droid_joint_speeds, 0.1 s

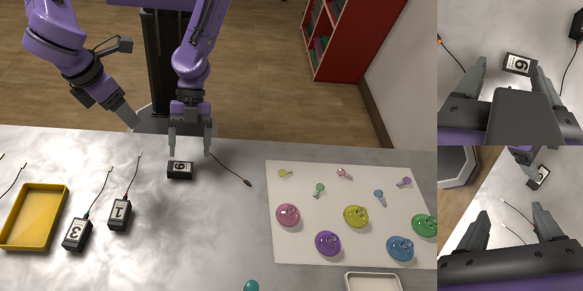R joints 122 -9 20 50 35 -89 86, 605 -11 189, -14 32 -94, 70 70 14, 66. L joints 132 -1 18 102 62 25 -67, 612 133 73, 62 3 -78, 8 -100 2, 73. Torso joints 712. Camera 1052 163 682, -60 6 -80, -2 100 8

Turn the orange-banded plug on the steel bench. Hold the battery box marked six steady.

[-0.34, -0.01, -0.03, -0.02, 0.23, 0.65, 0.46, 0.30, -0.46, 0.90, 0.48, -0.69, 1.30, 1.09, -1.97, 0.49, -0.001]
